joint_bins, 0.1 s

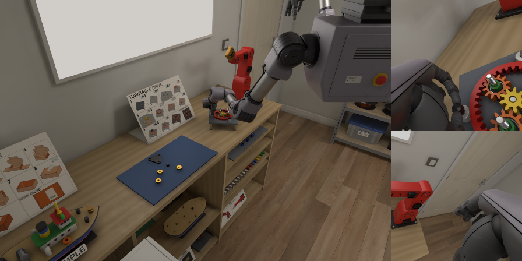R joints 78 -23 73 161 115 -173, 622 38 644, 0 0 -100, 100 0 0, 96, tips 15 -12 123, 26 105 124, 5 106 125, -16 106 122, -40 102 103. L joints 14 19 70 9 -44 14, 559 457 79, 6 2 -100, -96 -28 -7, 3, tips 15 -33 108, 22 -57 110, 5 -45 63, -12 -43 56, -28 -40 51. Torso joints 762. Base. Camera -902 567 891, 84 -1 -54, -1 -100 0

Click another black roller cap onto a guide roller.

128 128 128 128 128 128 255 128 128 128 128 128 128 128 128 128 128 128 128 128 128 128 128 128 126 128 129 128 0 128 128 128 128 128 128 128 128 128 128 128 128 128 128 128 128 128 128 128
